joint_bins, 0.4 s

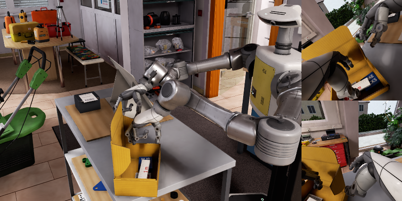R joints 72 25 -60 97 37 -67 106, 703 155 174, 7 62 -78, 99 -11 0, 51, tips 13 17 134, 25 84 136, 7 84 135, -11 43 72. L joints 61 74 -55 122 63 -68 62, 632 283 141, -3 -11 -99, -100 9 2, 68, tips 12 -9 134, 25 -93 135, 7 -93 135, -11 -43 72. Torso joints 666. Base. Camera 624 1207 692, -1 -92 -39, -100 2 -2

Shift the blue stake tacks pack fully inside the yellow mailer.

128 128 128 128 128 128 128 127 128 128 128 128 128 128 128 128 128 128 128 128 108 106 115 122 87 133 141 171 128 128 128 128 128 128 128 128 128 128 128 128 128 128 128 128
